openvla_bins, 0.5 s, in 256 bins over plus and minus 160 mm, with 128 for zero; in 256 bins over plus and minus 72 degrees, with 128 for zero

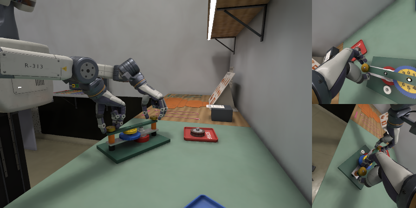R -158 79 601, 0 98 20, 54 -17 83, 37, tips 15 20 125, 24 73 126, 6 73 125, -10 41 65, -22 40 59. L -10 51 732, 1 98 20, -99 -2 13, 37, tips 15 -21 124, 24 -73 125, 7 -73 125, -10 -40 66, -21 -40 59. Base. Camera 1121, 0 -98 -20

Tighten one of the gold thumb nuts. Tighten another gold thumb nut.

128 128 127 128 60 114 59 128 135 128 128 120 128 128 123 129 128 127 128 129 127 128 129 128 128 128 60 114 66 128 124 128 128 135 128 128 135 128 128 128 128 128 129 129 128 128 128
